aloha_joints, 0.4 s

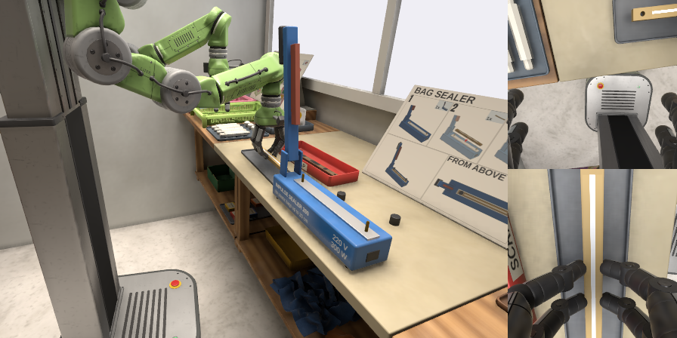R joints -27 -7 59 51 134 129 -28, 472 1 48, 0 0 -100, -99 -14 0, 11, tips 19 -12 146, 18 15 146, -18 14 146, -18 -13 146. L joints -2 -63 96 85 107 163 -161, 341 187 169, 0 0 -100, 0 -100 0, 126, tips 18 74 147, 18 -74 147, -18 -74 147, -18 74 147. Torso joints 723. Base. Camera 212 -887 381, 22 89 -39, 97 -22 3
[-0.043, -1.091, 1.669, 1.479, 1.867, 2.840, -2.803, 1.00, 0.018, 0.074, 0.147, 0.018, -0.074, 0.147, -0.018, -0.074, 0.147, -0.018, 0.074, 0.147, -0.468, -0.127, 1.030, 0.896, 2.331, 2.258, -0.488, 0.09, 0.019, -0.012, 0.146, 0.018, 0.015, 0.146, -0.018, 0.014, 0.146, -0.018, -0.013, 0.146, 0.723, 0.000, 0.000, 0.000]

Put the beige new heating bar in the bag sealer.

[-0.043, -1.091, 1.668, 1.480, 1.867, 2.840, -2.803, 1.00, 0.018, 0.074, 0.147, 0.018, -0.074, 0.147, -0.018, -0.074, 0.147, -0.018, 0.074, 0.147, -0.476, -0.110, 1.169, 0.833, 2.215, 2.426, -0.595, 0.00, 0.019, 0.021, 0.125, 0.018, -0.032, 0.113, -0.018, -0.032, 0.113, -0.018, 0.031, 0.114, 0.723, 0.000, 0.000, 0.000]
